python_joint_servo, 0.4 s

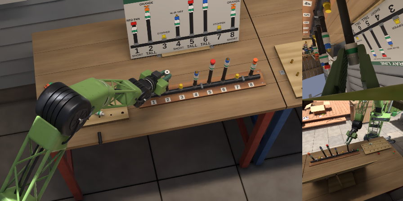R joints 17 48 95 5 -23 -4, 1079 -321 170, 82 -29 -49, 33 94 0, 20. Torso joints 641. Base. Camera 92 -615 1736, 47 18 -87, 33 -94 -1
arm.servo_j([0.297, 0.834, 1.653, 0.091, -0.401, -0.066])
arm.gripper.move(0.020)
torso.move(0.641)
base.move(0.000, 0.000, 0.000)

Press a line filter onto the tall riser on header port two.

arm.servo_j([0.297, 0.834, 1.653, 0.093, -0.400, -0.067])
arm.gripper.move(0.000)
